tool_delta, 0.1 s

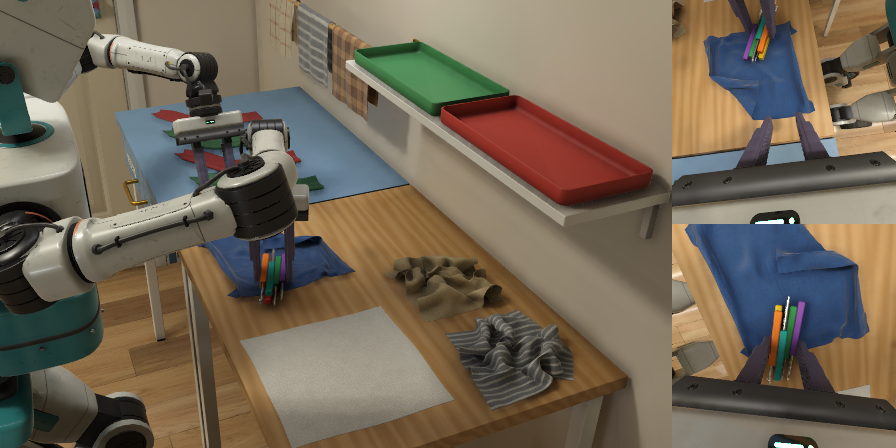R -109 746 1126, 0 100 1, 100 0 1, 44. L -222 703 1319, 17 90 -40, -92 0 -39, 40. Base. Camera 1554, 0 50 87, 100 0 0

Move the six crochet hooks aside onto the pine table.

R493502496500500509494 L500500501 B500500500
